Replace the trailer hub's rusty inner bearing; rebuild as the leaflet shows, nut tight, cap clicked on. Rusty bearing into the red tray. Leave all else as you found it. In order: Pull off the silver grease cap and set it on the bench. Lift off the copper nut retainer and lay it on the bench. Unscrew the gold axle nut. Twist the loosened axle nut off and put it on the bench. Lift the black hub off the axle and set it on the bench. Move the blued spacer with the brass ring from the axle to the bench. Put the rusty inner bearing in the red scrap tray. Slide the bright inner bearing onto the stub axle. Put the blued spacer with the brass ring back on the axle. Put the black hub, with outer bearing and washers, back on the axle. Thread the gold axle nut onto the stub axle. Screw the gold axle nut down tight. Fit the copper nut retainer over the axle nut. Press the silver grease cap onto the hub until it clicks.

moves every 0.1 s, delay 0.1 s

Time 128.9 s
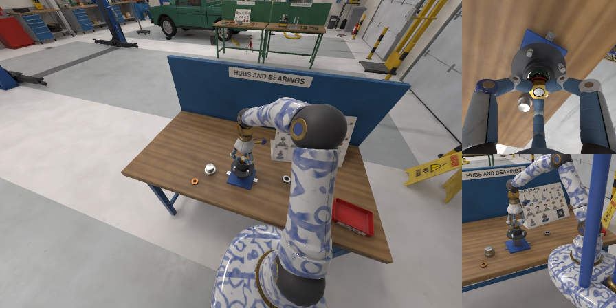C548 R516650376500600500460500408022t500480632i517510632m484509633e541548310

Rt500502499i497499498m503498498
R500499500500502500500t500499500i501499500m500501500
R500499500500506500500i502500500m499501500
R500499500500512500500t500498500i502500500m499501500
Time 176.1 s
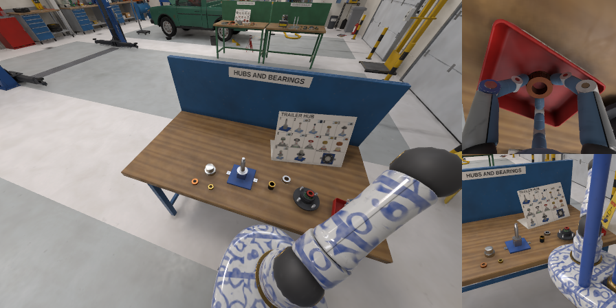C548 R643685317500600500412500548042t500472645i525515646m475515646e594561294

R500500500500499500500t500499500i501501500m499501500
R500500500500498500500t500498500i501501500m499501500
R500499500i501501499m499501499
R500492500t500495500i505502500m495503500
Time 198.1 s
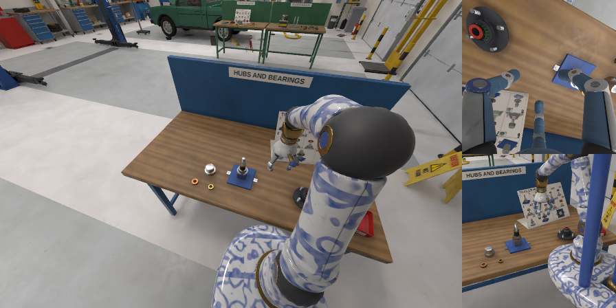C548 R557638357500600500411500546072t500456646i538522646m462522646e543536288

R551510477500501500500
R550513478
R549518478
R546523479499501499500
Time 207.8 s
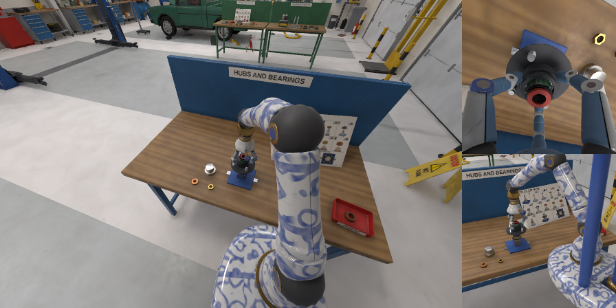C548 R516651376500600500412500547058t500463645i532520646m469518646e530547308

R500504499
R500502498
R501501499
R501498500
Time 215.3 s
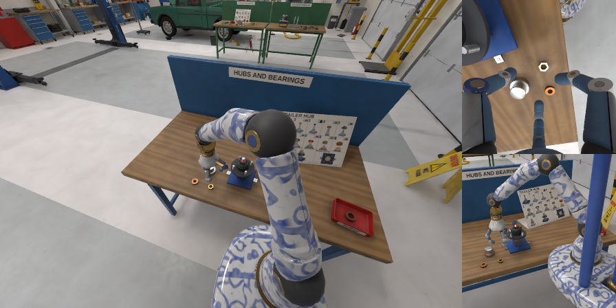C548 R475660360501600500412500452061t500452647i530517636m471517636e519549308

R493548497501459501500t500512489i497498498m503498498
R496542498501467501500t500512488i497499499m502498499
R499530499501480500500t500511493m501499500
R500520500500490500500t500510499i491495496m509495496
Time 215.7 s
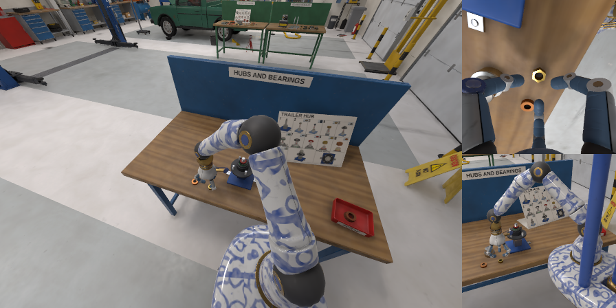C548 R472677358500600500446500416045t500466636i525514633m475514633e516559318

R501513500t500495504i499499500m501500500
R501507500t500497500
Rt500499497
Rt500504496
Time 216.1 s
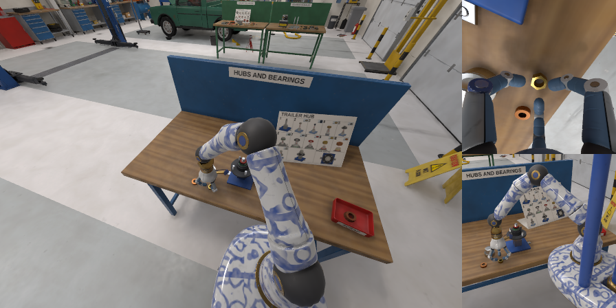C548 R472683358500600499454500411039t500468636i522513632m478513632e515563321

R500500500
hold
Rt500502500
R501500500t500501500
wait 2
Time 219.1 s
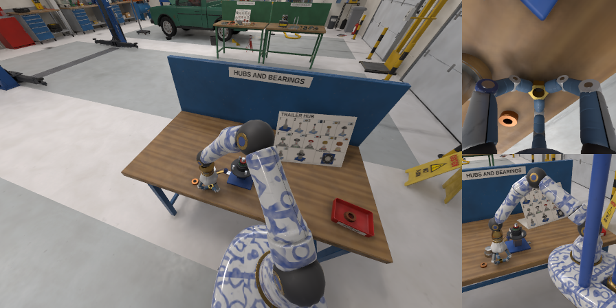C548 R472689359500600500482500402022t500481631i516509631m484510631e515566324

R501486500t500519486i475486477m525485476
R502475500t500518487i476486478m524485477
R502464501t500517488i477487480m523486479
R504455502499499500500i478487480
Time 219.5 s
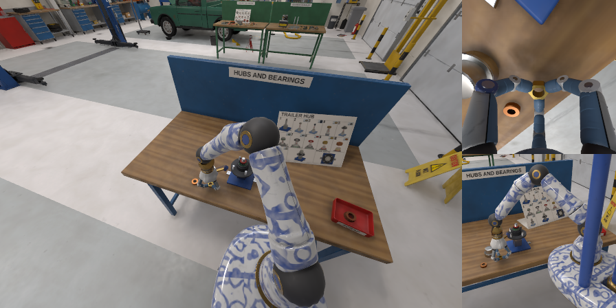C548 R473683359500600501482501402022t500481631i516509631m484510632e517563322

R509451503499497500500i478487481m523487480
R514451506500497500500t500516489i478488481m522487480
R519452508500497500500
R525456510499497500500
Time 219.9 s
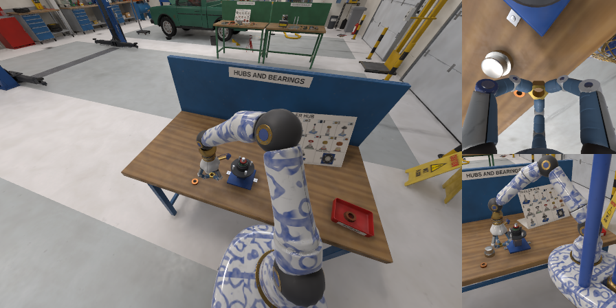C548 R477661360500600501485501401022t500481631i516509631m484510632e525553315

R532461513499497500500
R537468516499497500500
R541475517499497500500
R545482518500497500500
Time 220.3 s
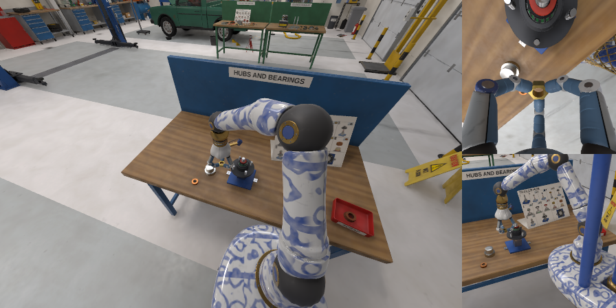C548 R491645366499600500489500401022t500481631i516509631m484509632e534547308

R547488519500497499500
R544493518500498499500
R536499515
R527505511500499500500
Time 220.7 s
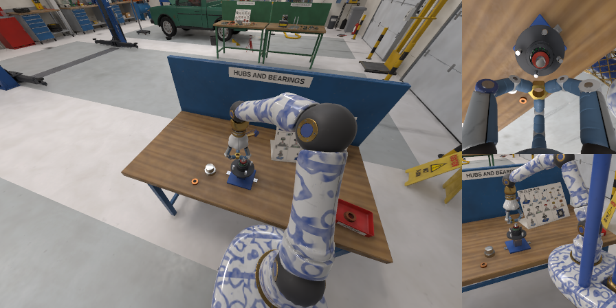C548 R510641374500600500493500400022t500481631i516509631m484509632e542545306

R515510506
R507511503
R502508501500500499500
R500504500
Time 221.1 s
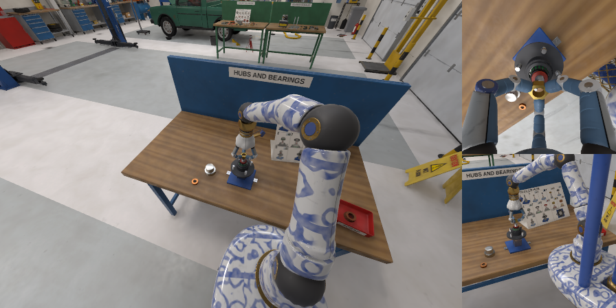C548 R516645376500600500494500400022t500481631i516509631m484510632e546547309

hold
R500501500
hold
hold
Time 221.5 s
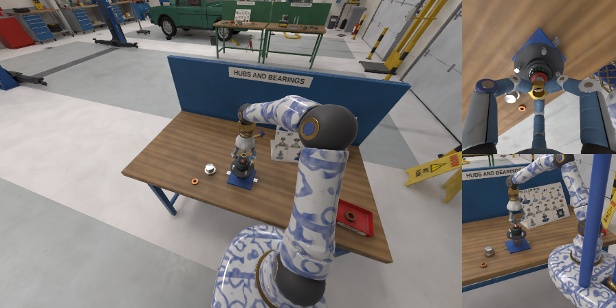C548 R516646376500600500494500400022t500481631i516509631m484510632e546547309

hold
R500504499
R500508498
R500509499
R500507500
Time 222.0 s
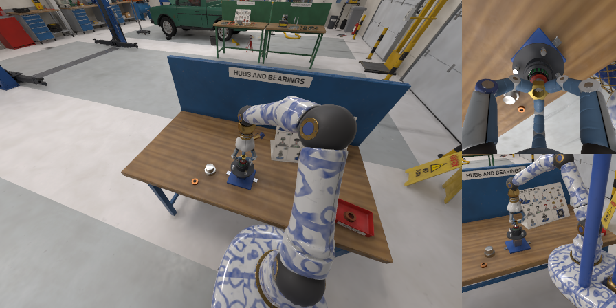C548 R516648376500600500494500400022t500481631i516509631m484510632e546548310

R500505500
R500503500
hold
R501500500
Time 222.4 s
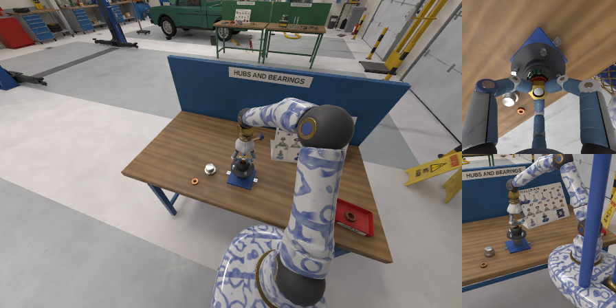C548 R516650376500600500494500400022t500481631i516509631m484510632e546549311

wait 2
R501500500500506500500
R501500500500513500500m523487479
R501500500500523500500
R501500500500532500500
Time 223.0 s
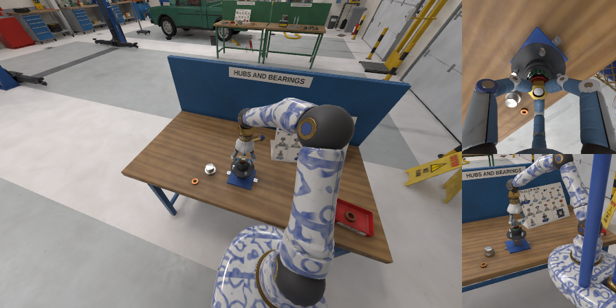C548 R516650376500600500485500401022t500481631i516509631m484510632e545548310

R501500500500545500500
R501500500500555500500
R501500500500559500500
R501500500500561500500e483498497
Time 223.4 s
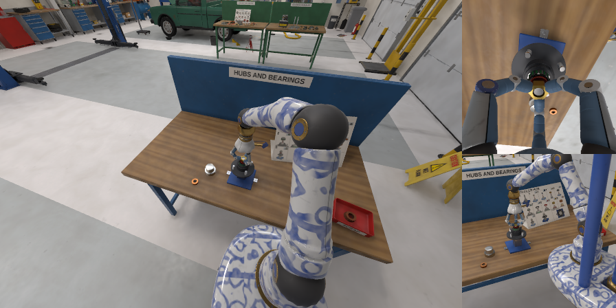C548 R516650376500600500430500428022t500481631i516510631m484510632e541547309

R501500500499561500500
R501500500499560500500
R501500500500560500500
R501500499500560500500
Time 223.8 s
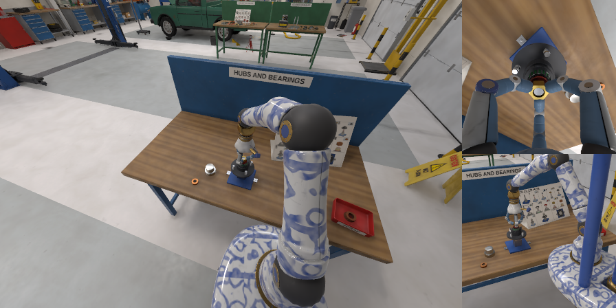C548 R516650376500600500400500509022t500481631i516510631m484510632e535546308

R501500499500561500500
R501500499500560500500
R501500499500560500500
R501500499499560500500
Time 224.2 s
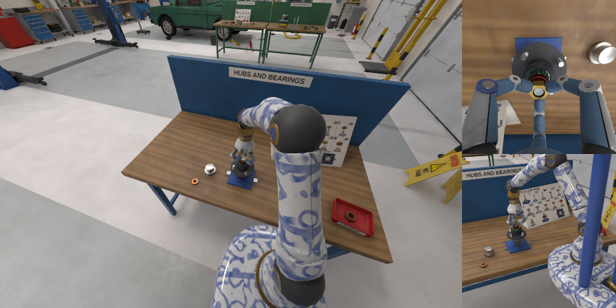C548 R516650376500600500444500583022t500481631i516510631m484510632e530546307

R501500499500560500500
R501501499500559500500
R500501499500560500500
R500501499500560500500
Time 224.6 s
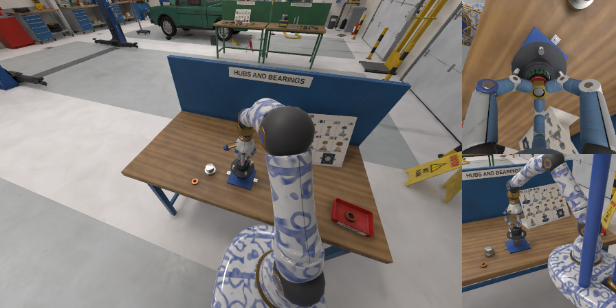C548 R516650376500600500529500596022t500481631i516510631m484510632e524546306

R500501499500560500500
R500501499500559500500e483503497
R500501499500560500500
R500501499500560500500
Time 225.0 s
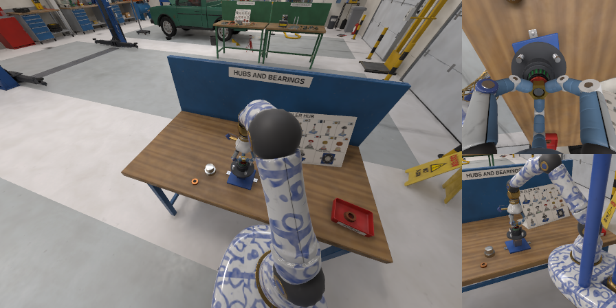C548 R516650376500600500587500548022t500481631i516509631m484510632e518547305

R500501499500559500500
R500501500500555500500
R500501500500536500500
hold
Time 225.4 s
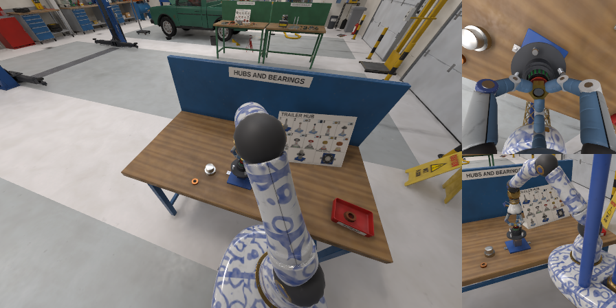C548 R516650376500600500593500464022t500481631i516509631m484510632e512549304

R500501500500502500500
hold
Rt500513492i482491487m519490485
Rt500504498i493497497m507496496
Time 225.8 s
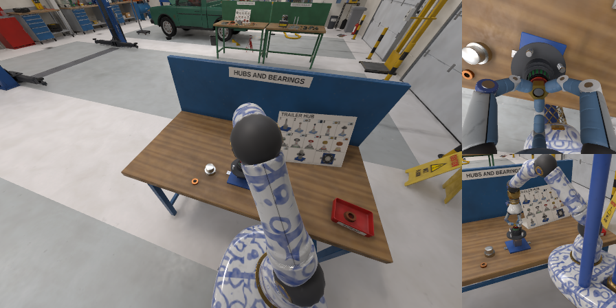C548 R516650376500600500583500444022t500481631i516509631m484510632e511549304

R500501500500498500500t500499500i500500501m500500501
R500501500500497500500t500498500i501501500m499501500
R500501500500496500500t500498500i502501500m498501500
R499501500500493500500t500498500i502501500
R500500500500487500500t500495500i504502500m495503500
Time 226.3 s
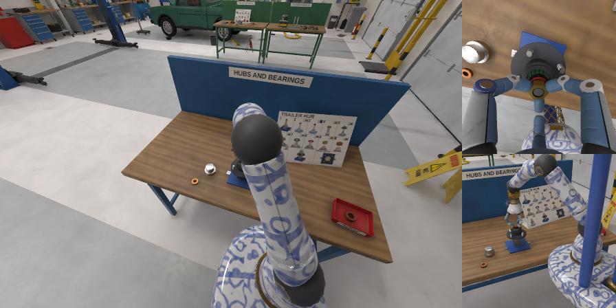C548 R516650376500600500585500447025t500478632i517510632m483511632e511549304

R500499500500469500500i505503500m495503500
R500499500500452500500m496502500
R500500500500445500500t500499501i502501501
R500500500500443500500t500500501
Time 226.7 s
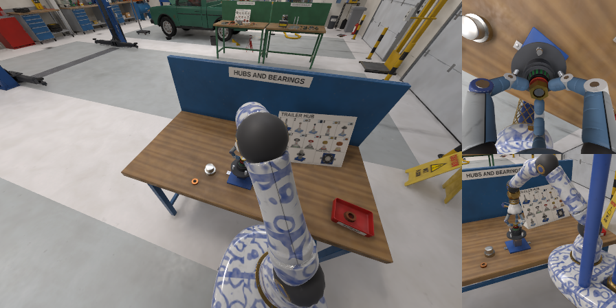C548 R516650376500600500599500487035t500474632i522513632m478513632e515548304

R500499500500442500500
R500499500500443500500
R501499500500442500500
R501499500500443501500
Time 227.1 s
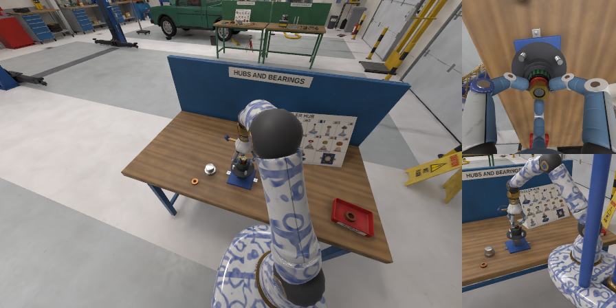C548 R516650376501600500575500566036t500474633i522513633m478513632e520547305

R500500500500443501500
R500500500500443500500
R500499500500442500500
R500499500500443500500
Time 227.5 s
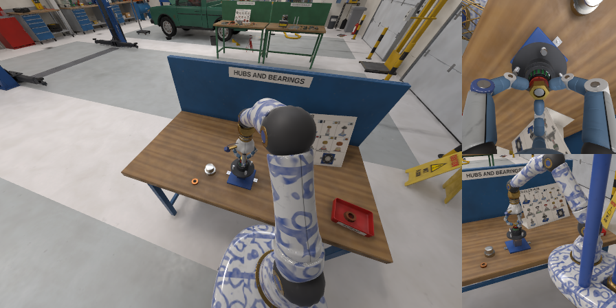C548 R516650376500600500499500600036t500474633i522513633m478513632e526546306

R500500500500442500500
R500500500500442500500
R500499500500443500500
R500499500500443500500e508501502
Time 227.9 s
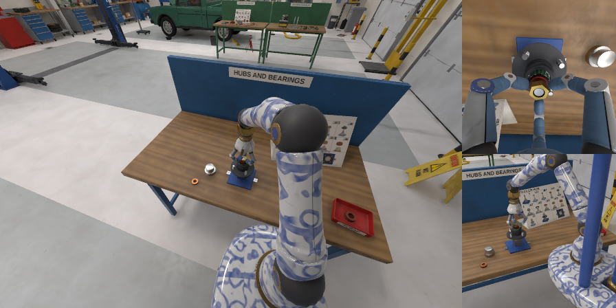C548 R516650376500600500424500565036t500474633i522513633m478513632e532546307

R500500500500443500500
R500500500500443500500
R501500500500443500500
R501500500500443500500
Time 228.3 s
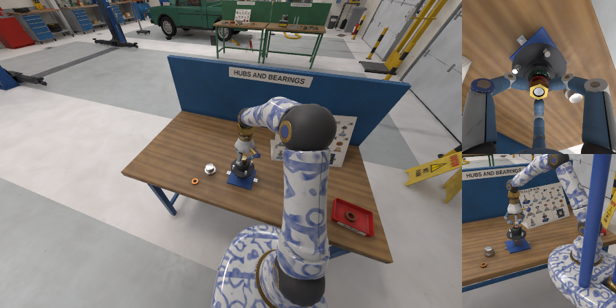C548 R516650376500600500400500497036t500474633i522513633m478513632e536546308

R500499500500443500500
R500499500500443500500
R500499500500443500500
R500500500500446500500
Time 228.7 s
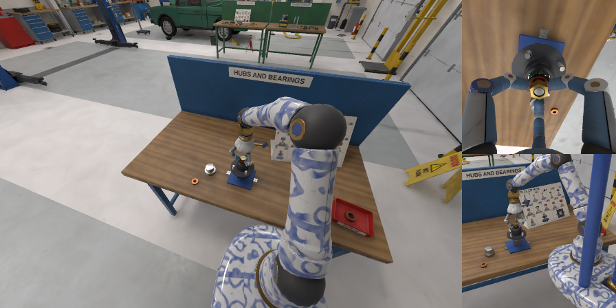C548 R516650376500600500445500416036t500474633i522513633m478513632e541548310

R500500500500466500500
hold
hold
R500500500500500501500
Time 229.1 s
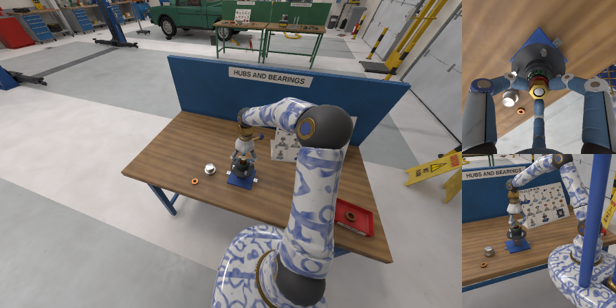C548 R516650376501600500494500400036t500474633i522513633m478513632e545549311

hold
hold
R500499500500501500500t500503500i497498500m502499500
R500499500500502500500t500505500i496497500m504498500
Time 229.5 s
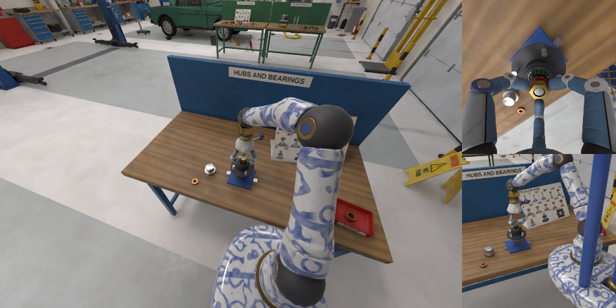C548 R516650376500600500494500400036t500474633i522513633m478513632e545549311

R500500500500505500500t500505500i496497500
R500500500500511500500t500504500i495497500m504498500
R500500500500529500500t500503500m504498500
R500500500500547499500t500503500i499500499m503498500
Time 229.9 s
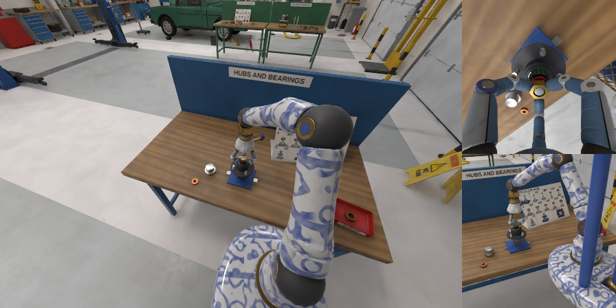C548 R516650376500600500485500401027t500479633i518510633m481511632e545548310

R500500500500556499500t500503497i493497495m506496496
R500500500500558500500t500512491i480490484m517489486
R500500500500558500500t500519484i472485473m526484474
R500499500500558500500t500519486i473485475m525485476
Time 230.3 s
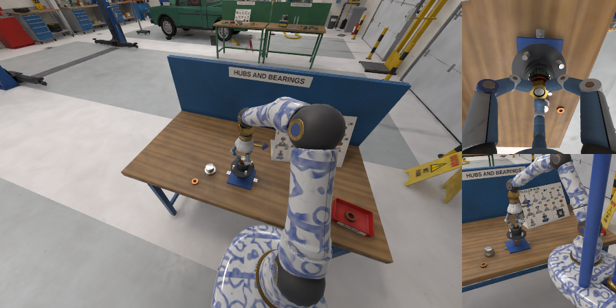C548 R516650376500600500421500439023t500481632i517509632m483510632e540547309

R500499500500558500500t500517488i476484478m525488479
R500498501500558500500t500516489i479485480m524490480
R500499501500558500500t500514490i480485482m523491482
R501499501500558500500t500513491i482486484m521492484
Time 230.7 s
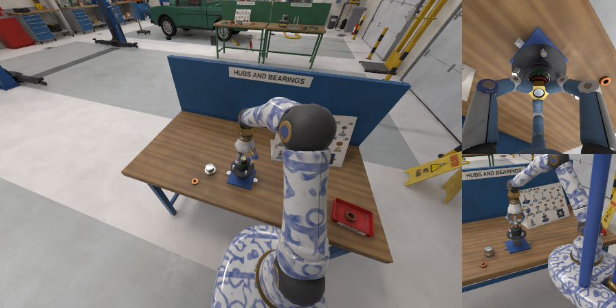C548 R516650376500600500402500520022t500481631i515510632m482508631e534546308

R501499501500558500500t500511493i483487486m520493486
R501499500500557500500i484487487m519493487
R501499500500557500500t500510493i485487487m519494487
R501499500500558500500t500510494i486488488m518494488
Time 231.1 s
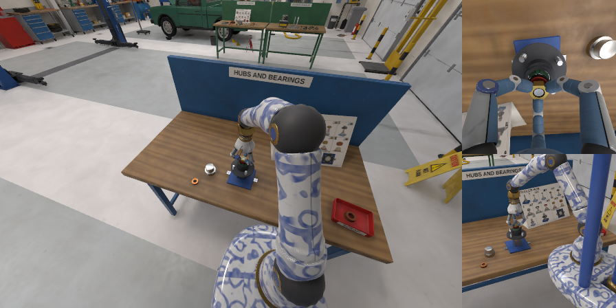C548 R516650376500600500451500587022t500481631i515510632m482508631e530546307

R501499500500559500500m518495489e484501498
R501499499499558500500t500510494m517495489
R501499499499558500500
R501499499500558500500i486488488
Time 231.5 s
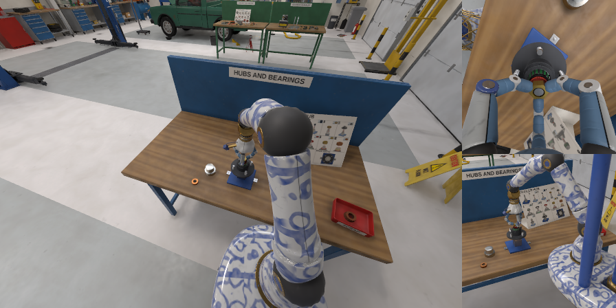C548 R516650376500600500524500597022t500481632i516510632m483509632e523547306

R501500499500558499500
R501500499500558499500m516495489
R501500499500558500500
R501500499500558500500
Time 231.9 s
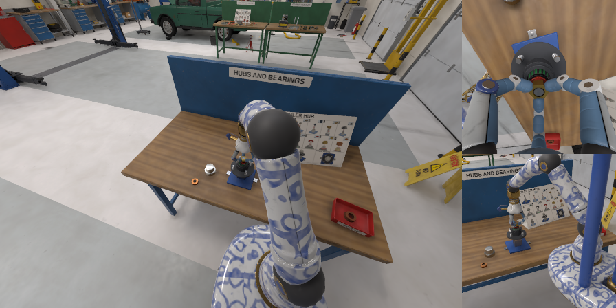C548 R516650376500600500593500536022t500480632i517509632m484509631e518547305

R501500499499558500500
R500500500500554500500
R501500500500534499500
hold
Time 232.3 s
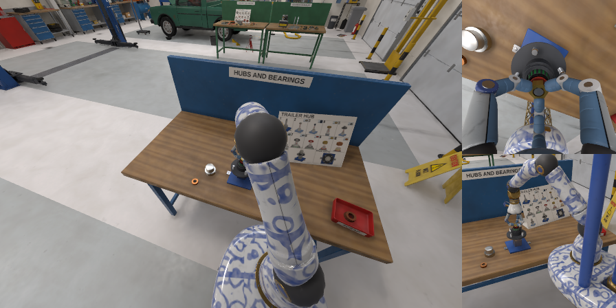C548 R516650376500600500593500462022t500480632i517509632m484509631e513549304

R501500500
hold
Rt500508495i488491491m513495492
Rt500503498i496497497m505498497
R501500500500498500500t500499500i501500500m499500500
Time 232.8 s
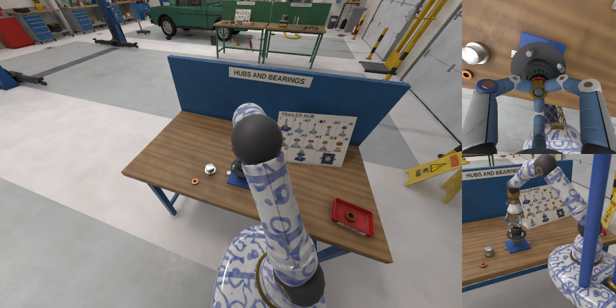C548 R516650376500600500583500445022t500480632i517509632m484509631e511549304

R501500500500494500500t500499500i501501500m499501500
R500500500500487500500t500498500i502501500m499501500
R500500500500469500500t500498500i502501500m498502500
R500500500500452501500t500495500i505503500m496503500
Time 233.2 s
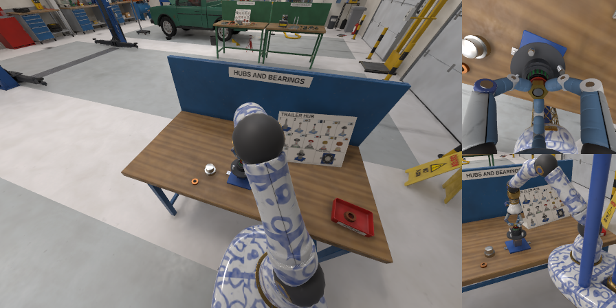C548 R516650376501600500591500458026t500478632i518510632m482510632e512549304

R500499499500444501500m495503500
R500499500500443500500
R500499500500443500500m498501500
R500500500500443500500t500500501i500501500m500500501
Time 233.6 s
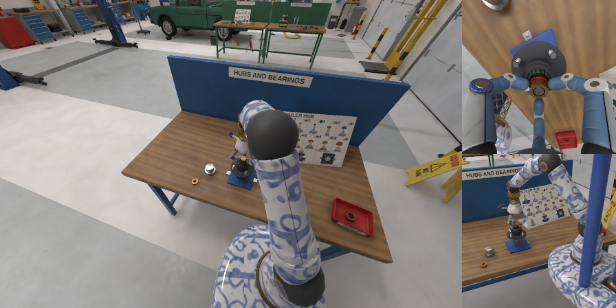C548 R516650376500600500593500537036t500474632i522512632m477513632e518547305

R501500500500442500500
R500499500500442500500
R500499500500443501500
R500500500500442500500
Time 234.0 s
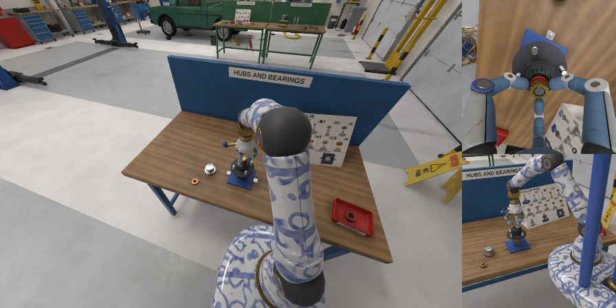C548 R516650376500600500532500595036t500474633i522513632m478513633e524546306

R500500500500442500500e508500502
R500500500500442500500
R500500500500443500500
R500500500500443500500
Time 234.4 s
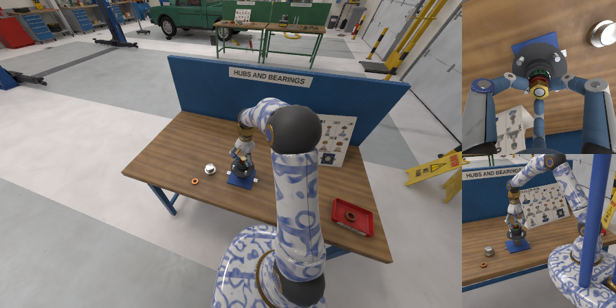C548 R516650376500600500449500586036t500474633i522513632m478513633e528546306

R500499500500443500500
R500499500500442500500
R500500500500443500500
R500500500500442500500
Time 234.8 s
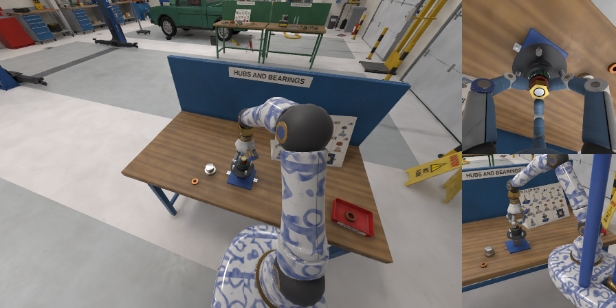C548 R516650376500600500402500518036t500474633i522513632m478513633e533546307

R500500500500442500500
R501500500500442500500
R501500500500443500500
R500499500500443500500
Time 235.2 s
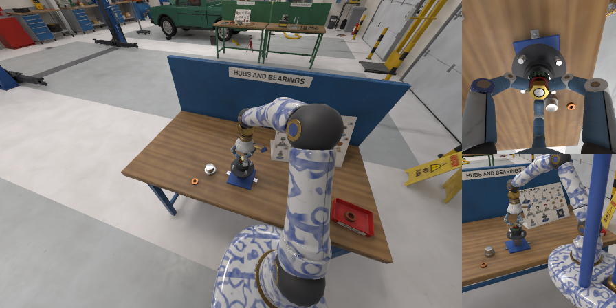C548 R516650376500600500422500438036t500474633i522513632m478513633e539547309

R500499500500443500500
R500500500500447500500
R500500500500466500500
hold
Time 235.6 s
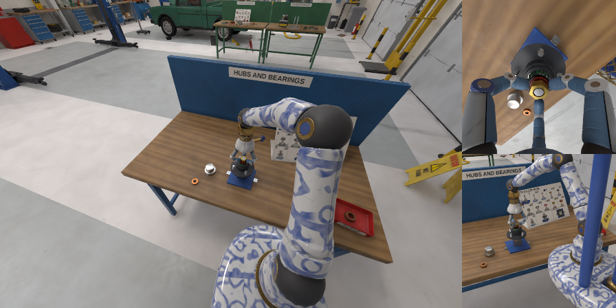C548 R516650376500600500489500401036t500474633i522513632m478513633e545548311

hold
hold
Rt500506500i496497500m504497500
R500500500500502500500
R500500500500505500500i496498500m505497500
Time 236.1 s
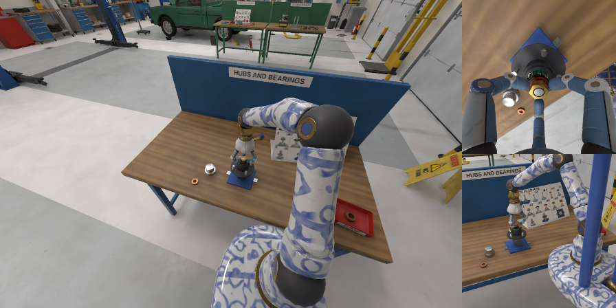C548 R516650376500600500494500400035t500475633i522513632m478513633e545549311

R500500500500511500500t500504500i496498500m504498500
R500500500500529500500t500498500i499500500m501500500
R500500499500547500500t500506495i490494493m510494492
R500500500500556500500t500513490i482490485m519488484
